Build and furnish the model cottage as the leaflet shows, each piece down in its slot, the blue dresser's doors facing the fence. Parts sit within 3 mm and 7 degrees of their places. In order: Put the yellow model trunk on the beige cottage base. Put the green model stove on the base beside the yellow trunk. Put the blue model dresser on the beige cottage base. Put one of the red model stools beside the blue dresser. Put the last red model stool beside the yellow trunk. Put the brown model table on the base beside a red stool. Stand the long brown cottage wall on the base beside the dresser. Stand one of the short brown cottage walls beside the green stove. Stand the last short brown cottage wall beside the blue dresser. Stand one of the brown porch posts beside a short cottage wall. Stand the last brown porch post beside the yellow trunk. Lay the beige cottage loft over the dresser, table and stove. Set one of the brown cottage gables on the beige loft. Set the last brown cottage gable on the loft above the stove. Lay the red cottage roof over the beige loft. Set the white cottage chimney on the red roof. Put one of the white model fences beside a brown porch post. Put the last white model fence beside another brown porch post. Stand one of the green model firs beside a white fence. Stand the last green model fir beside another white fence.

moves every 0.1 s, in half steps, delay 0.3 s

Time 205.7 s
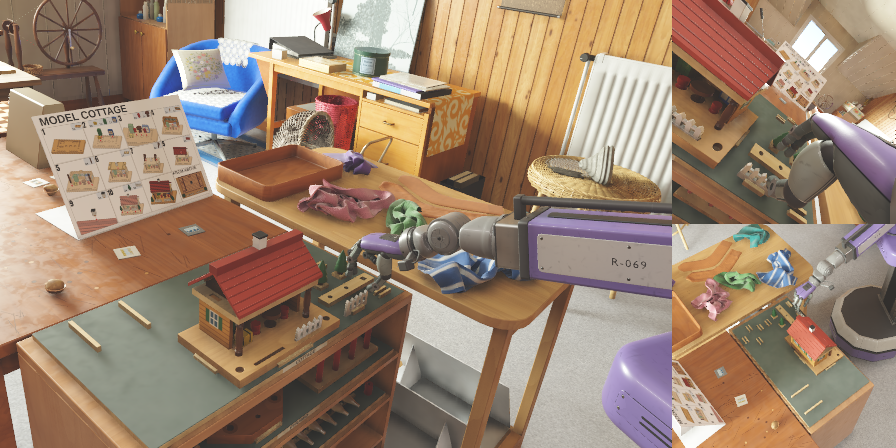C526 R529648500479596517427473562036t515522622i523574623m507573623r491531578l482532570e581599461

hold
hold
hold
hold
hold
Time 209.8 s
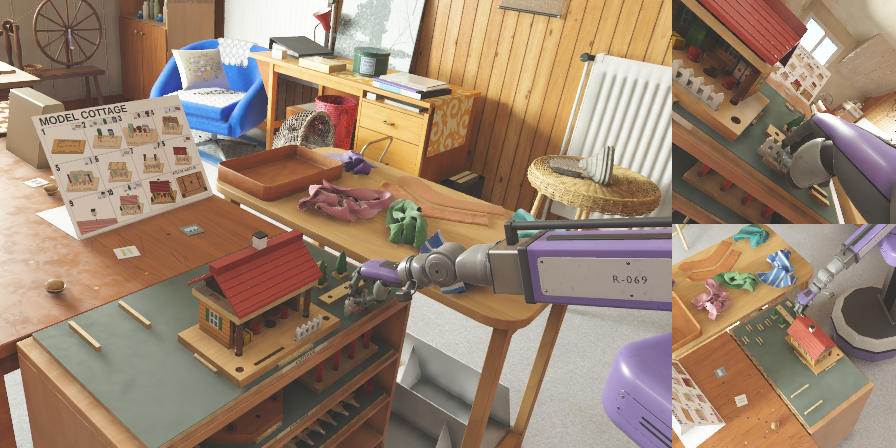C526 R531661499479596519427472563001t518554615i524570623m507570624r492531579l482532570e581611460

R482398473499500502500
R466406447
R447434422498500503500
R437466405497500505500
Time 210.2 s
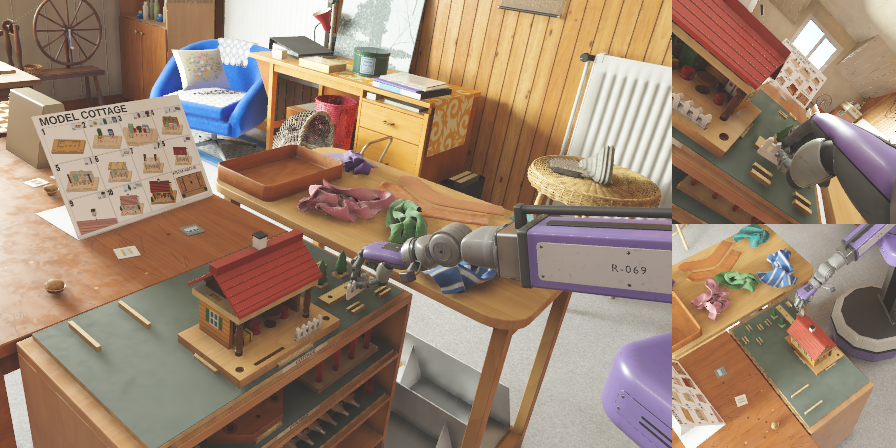C526 R530649499480596519427472563001t518554615i524570623m507570624r492531579l482532570e582600459

R432490397495500507500
R431496396495500507500
R431500396495500507500
R429504395495500507500
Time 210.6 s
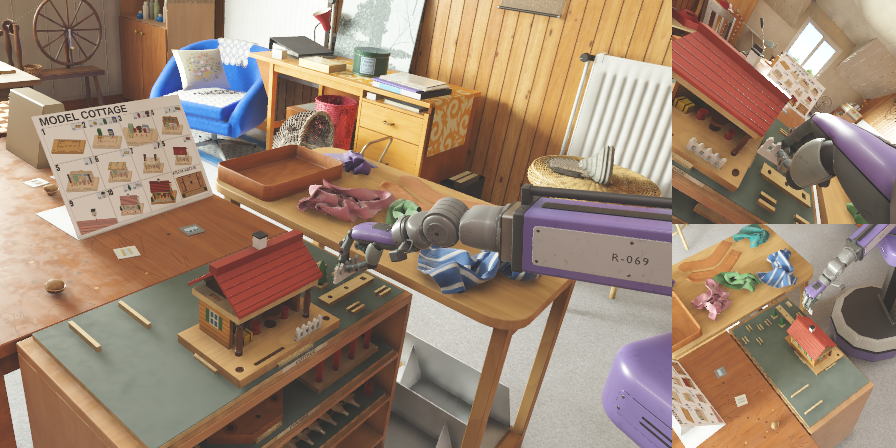C526 R521635485478596517428472564001t518554615i524570623m507570624r492531579l482532570e575590448

R432518397495498507500
R438534404494498505500
R452556425
R466574450
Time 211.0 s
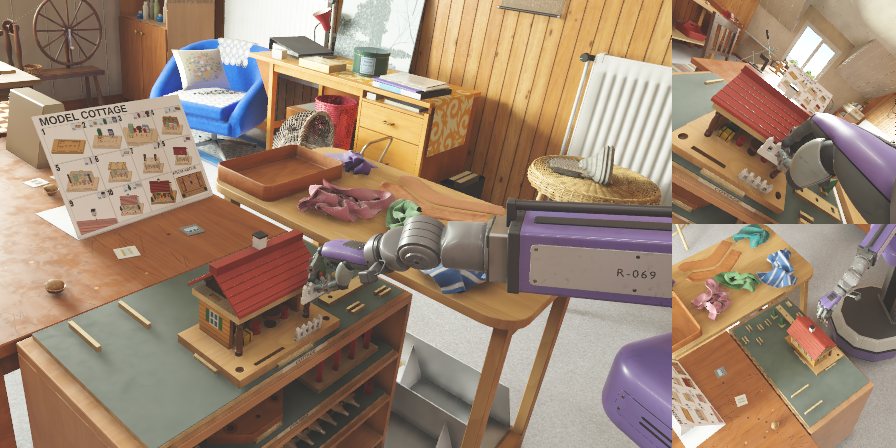C526 R506635464474595515430471565001t518554615i524570623m507570624r492531579l482532570e565590432

R476576481
R481566504
R480544518
R481524521
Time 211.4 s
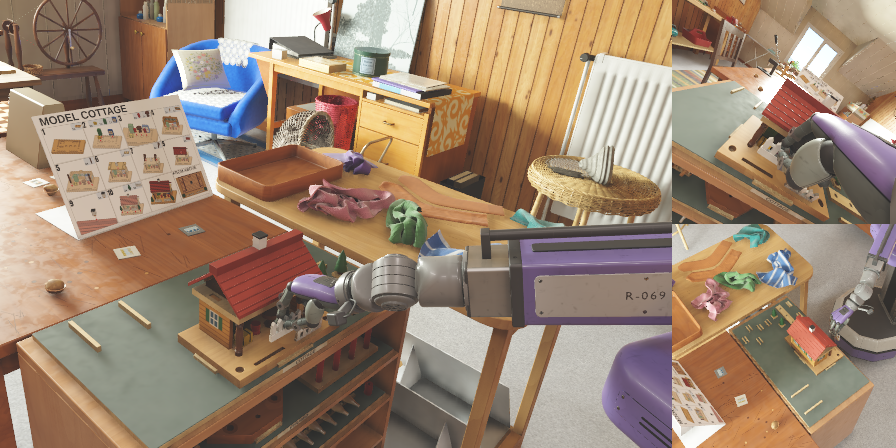C526 R496646449472595513430471565001t518554615i524570623m507570624r492531579l482532570e555599421

R487508515
hold
hold
hold
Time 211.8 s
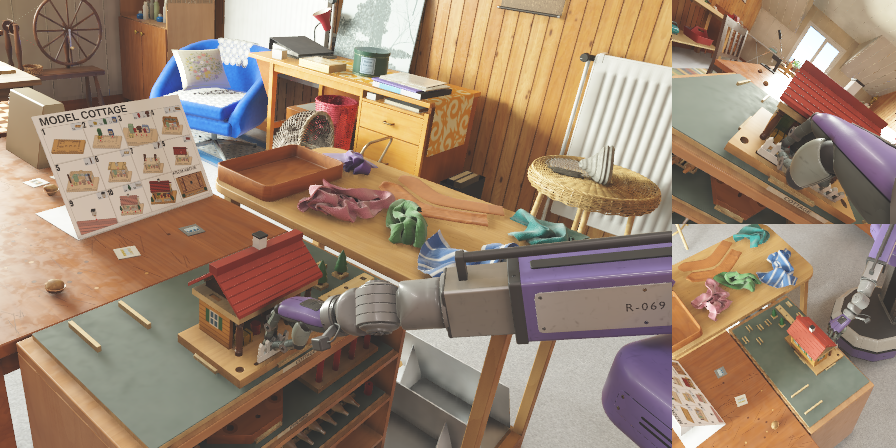C526 R491656451472595513430471565001t518554615i524570623m507570624r492531579l482532570e551608423

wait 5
R500498500499502497500
R498500499499502494500
R498502499
R500506500
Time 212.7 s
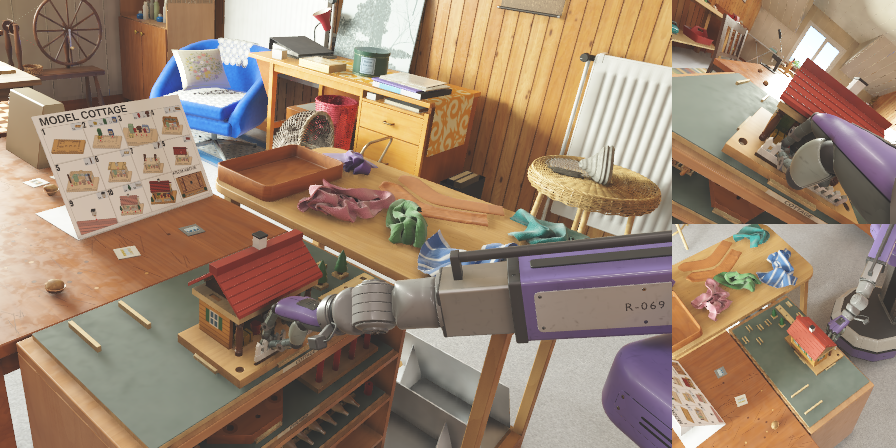C526 R491656451472595513430471565001t518554615i524570623m507570624r492531579l482532570e550608424

R503506499
R503508499
R502510501
R502512501501500498500
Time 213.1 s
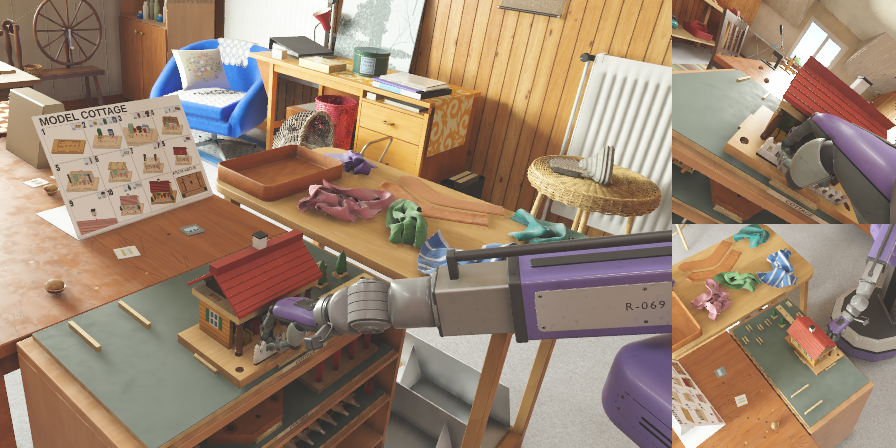C526 R490657451475596513430473566001t518554615i524570623m507570624r492531579l482532570e548608424

R502508501
hold
hold
hold
